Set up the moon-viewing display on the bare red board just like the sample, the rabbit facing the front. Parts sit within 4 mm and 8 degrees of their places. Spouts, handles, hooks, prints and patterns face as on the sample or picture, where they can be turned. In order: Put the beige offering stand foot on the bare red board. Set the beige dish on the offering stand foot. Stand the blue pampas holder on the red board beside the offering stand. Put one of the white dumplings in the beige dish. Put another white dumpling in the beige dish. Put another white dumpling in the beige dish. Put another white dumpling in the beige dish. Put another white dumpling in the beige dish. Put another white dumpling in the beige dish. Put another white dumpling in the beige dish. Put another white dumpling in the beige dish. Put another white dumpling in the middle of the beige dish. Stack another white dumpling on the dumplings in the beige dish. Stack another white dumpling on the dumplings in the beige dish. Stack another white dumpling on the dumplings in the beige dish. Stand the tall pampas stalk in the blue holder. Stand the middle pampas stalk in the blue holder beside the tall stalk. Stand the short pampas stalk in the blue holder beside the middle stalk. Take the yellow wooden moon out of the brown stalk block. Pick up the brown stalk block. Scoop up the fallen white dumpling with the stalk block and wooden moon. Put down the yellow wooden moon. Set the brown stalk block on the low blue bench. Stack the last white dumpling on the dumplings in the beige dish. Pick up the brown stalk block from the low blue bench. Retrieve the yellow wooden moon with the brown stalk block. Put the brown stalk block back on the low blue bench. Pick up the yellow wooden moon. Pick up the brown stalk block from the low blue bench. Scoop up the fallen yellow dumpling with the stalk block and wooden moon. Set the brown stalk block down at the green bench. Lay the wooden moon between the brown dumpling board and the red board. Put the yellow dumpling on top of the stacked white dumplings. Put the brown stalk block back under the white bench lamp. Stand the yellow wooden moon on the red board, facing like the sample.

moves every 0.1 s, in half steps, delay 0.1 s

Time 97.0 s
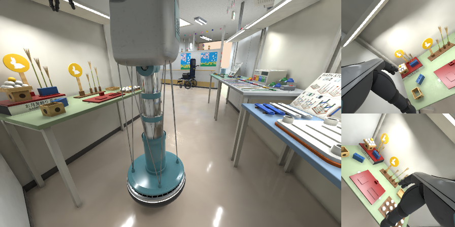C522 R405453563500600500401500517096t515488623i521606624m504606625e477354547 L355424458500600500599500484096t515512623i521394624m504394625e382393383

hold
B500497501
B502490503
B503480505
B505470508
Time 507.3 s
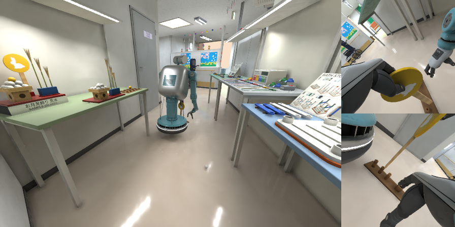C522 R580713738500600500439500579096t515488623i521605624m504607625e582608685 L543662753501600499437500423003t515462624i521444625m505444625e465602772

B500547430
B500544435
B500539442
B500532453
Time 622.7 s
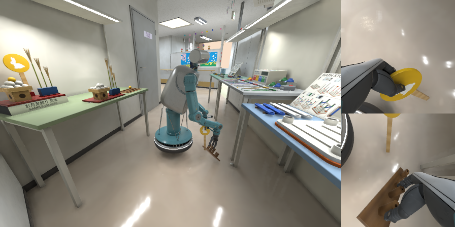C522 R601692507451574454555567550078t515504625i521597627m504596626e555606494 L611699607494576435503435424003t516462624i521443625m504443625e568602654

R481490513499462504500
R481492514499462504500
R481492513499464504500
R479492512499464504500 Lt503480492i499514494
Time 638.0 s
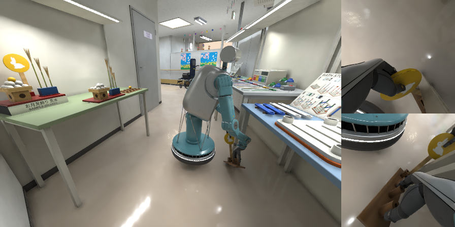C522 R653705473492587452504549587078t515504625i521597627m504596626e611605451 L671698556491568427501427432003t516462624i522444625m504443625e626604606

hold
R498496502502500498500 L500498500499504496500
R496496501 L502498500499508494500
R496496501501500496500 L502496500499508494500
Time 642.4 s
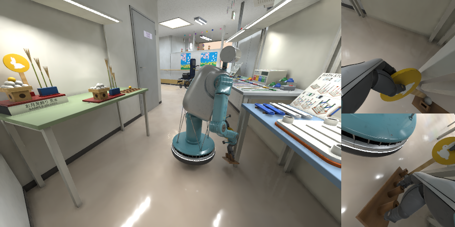C522 R639695474514588454515544589078t515504625i522597627m505596626e584602438 L659676550500578437440449438003t516462624i521444625m505443624e605598620

R504496499504500503500 L509500498502504502500
R506496499503500505500 L513500496501504504500
R509496498503500507500 L514498493501504504500
R511496498505500507500t501515500m500489499 L518498493501506504500e529504500
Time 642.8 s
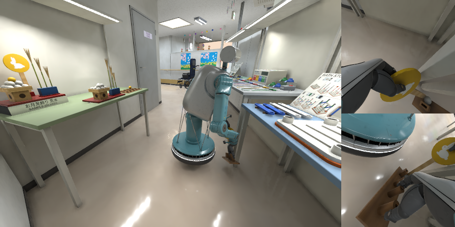C522 R640694473513588455514543589078t515504625i522597627m505596626e586602438 L661676550498578437440449438003t516462624i521444625m505444624e607598619

R511496498505500507500 L518500493501506504500e529504500
R509498498503500507500 L518498493499504504500e525504497
R506498499501500504500 L514498491500502502500e516504493
R504498501502500502500 L514496493
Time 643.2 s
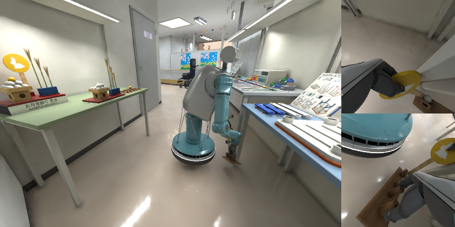C522 R642694473508590456512543590078t515504625i522597627m505596626e589602437 L663676549492579439440447440003t513463624i520445625m505443625e612599619

Lt507478492i500510496
hold
R500498500
Lt509478491
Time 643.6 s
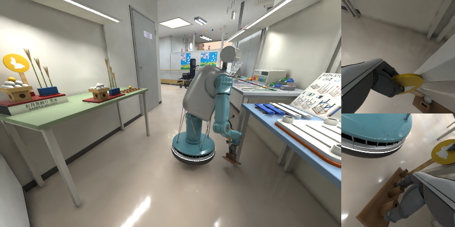C522 R642694473507590456511543590078t515504625i522597627m505596626e590603437 L664676549492579439440447440004t512463624i521446625m505442625e613599619

hold
hold
R498498502 L500498498
R496498501 L498498500
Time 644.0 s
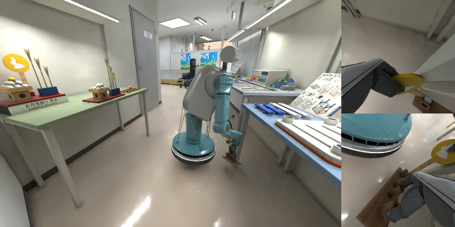C522 R642694473507590456511543590078t515504625i522597627m505596626e590602437 L664676549492579439440447440004t513463624i521446625m505441625e613599619

R494498501 L496498499
R492498500 L494500501t509478491
R491498502 L492500500
R489498502 L491500502
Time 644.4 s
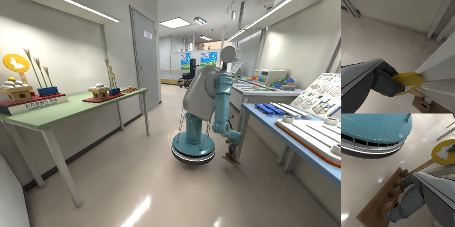C522 R641694473507590456511543590078t515504625i522597627m505596626e589602437 L664676549492579439439448440004t514463624i521445625m505442625e612599619

R489500502 L491500502
R491500502t502515500i498496501 L491500502
R491498504 L491500502
R491498502 L491500502
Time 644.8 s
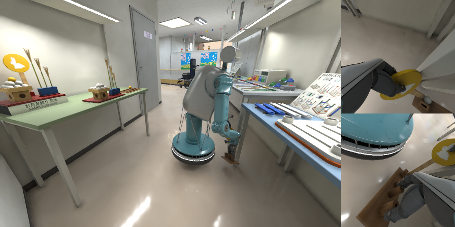C522 R639694473507590456511543590078t515504625i522597627m505596626e588602437 L662676549492579439440447440003t516463624i521444625m505443624e611599619

R492498500 L492500500i499513495m499505498
R496498501t499515500m501490499 L494500501
R498498502
hold
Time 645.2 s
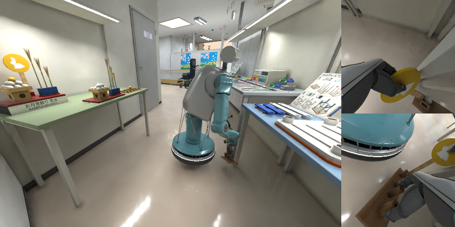C522 R638694474507590456511543590079t517504625i521598627m504596626e587602436 L660676549492579439440447440003t518462624i522444625m504444624e610599620

hold
R500498502
hold
hold
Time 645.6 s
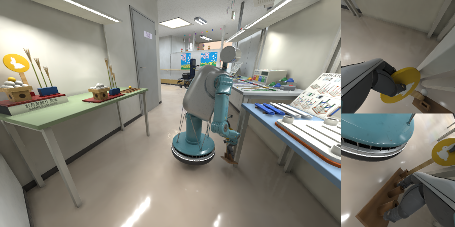C522 R638694474507590456511543590079t516504625i521598627m504596626e587602437 L660676549492579439440447440003t518462624i522443625m504444624e610599620

Lt502478491i498514494m501504498
hold
hold
hold
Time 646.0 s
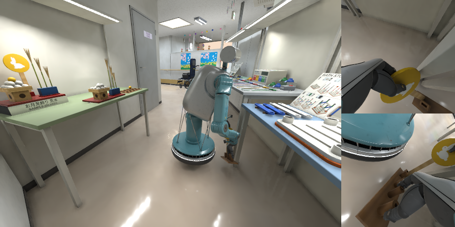C522 R638694474507590456511543590079t516504625i521598627m504596626e587602437 L660676549492579439440447440003t518462624i521444625m504444624e610599620

Rt498515500i499494501
hold
hold
hold
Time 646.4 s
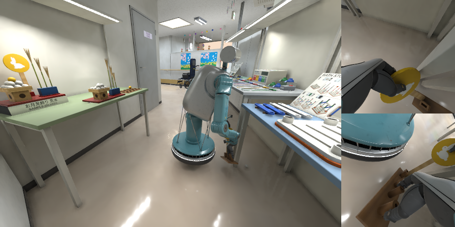C522 R638694474507590456511543590078t515504625i521597627m504596626e587602437 L660676549492579439440447440003t518462624i521444625m505444624e610599620

hold
hold
hold
hold
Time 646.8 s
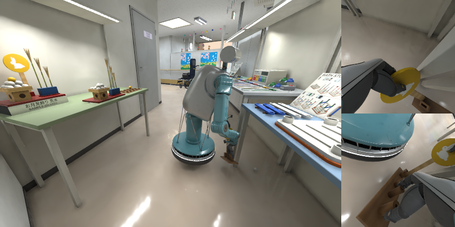C522 R638694474507590456511543590078t515504625i521597627m504596626e587602437 L660676549492579439440447440003t518462624i521444625m505444624e610599620

Lt502478491
hold
hold
hold
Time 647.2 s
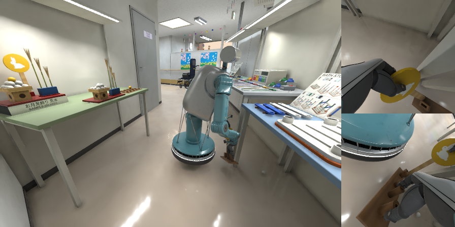C522 R638694474507590456511543590078t515504625i521597627m504596626e587602437 L660676549492579439440447440003t517462624i521444625m505444624e610599620

hold
hold
hold
Lt501479491
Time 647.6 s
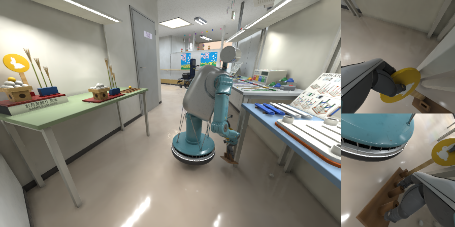C522 R638694474507590456511543590078t515504625i521597627m504596626e587602437 L660676549492579439440447440003t517462624i521444625m505444624e610599620

Rt501515500
hold
hold
hold
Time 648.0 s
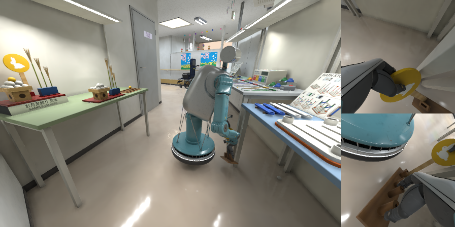C522 R638694474507590456511543590078t515504625i521597627m504596626e587602437 L660676549492579439440447440003t516462624i521444625m505444624e610599620

hold
hold
hold
hold
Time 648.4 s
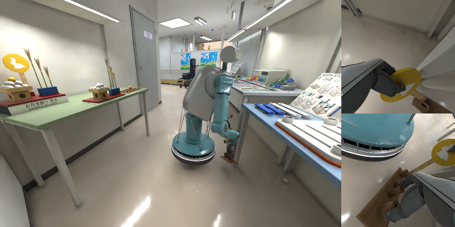C522 R638694474507590456511543590078t515504625i521597627m504596626e587602437 L660676549492579439440447440003t516462624i521444625m505443624e610599620

hold
hold
hold
hold
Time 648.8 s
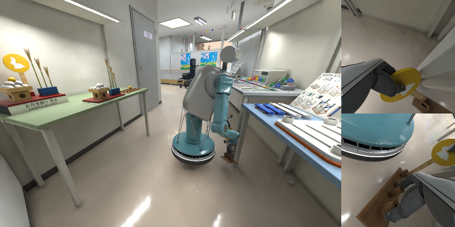C522 R638694474507590456511543590078t515504625i521597627m504596626e587602437 L660676549492579439440447440003t516462624i521444625m505443624e610599620

hold
hold
hold
hold
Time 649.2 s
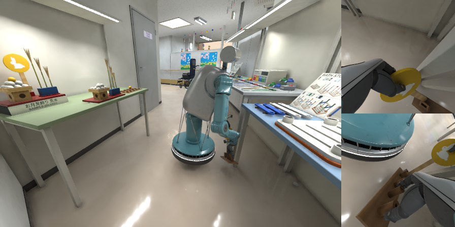C522 R638694474507590456511543590078t515504625i521597627m504596626e587602437 L660676549492579439440447440003t516462624i521444625m505443624e610599620

hold
hold
hold
hold
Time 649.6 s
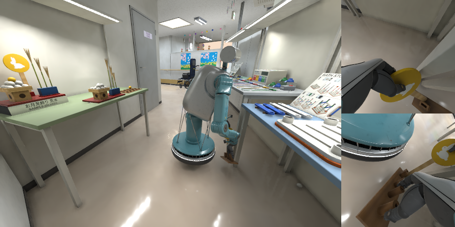C522 R638694474507590456511543590078t515504625i521597627m504596626e587602437 L660676549492579439440447440003t516462624i521444625m505443624e610599620

hold
hold
hold
hold
